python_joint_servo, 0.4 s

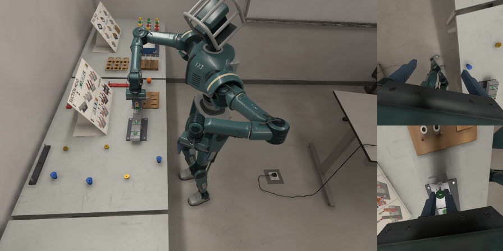R joints 91 35 -112 108 -97 69 -1, 414 -128 956, 1 1 -100, -97 26 -1, 21. L joints 65 106 -64 134 -83 87 -101, 262 402 1090, 0 0 -100, 77 -64 0, 110. Torso joints 499. Base. Camera 556 998 1970, -28 -63 -72, -94 33 7
right.servo_j([1.583, 0.616, -1.948, 1.882, -1.685, 1.209, -0.022])
right.gripper.move(0.021)
left.servo_j([1.138, 1.856, -1.108, 2.344, -1.457, 1.517, -1.755])
left.gripper.move(0.110)
torso.move(0.499)
base.move(0.000, 0.000, 0.000)

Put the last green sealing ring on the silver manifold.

right.servo_j([1.562, 0.610, -1.956, 1.868, -1.705, 1.193, -0.022])
right.gripper.move(0.019)
left.servo_j([1.137, 1.856, -1.109, 2.344, -1.458, 1.515, -1.755])
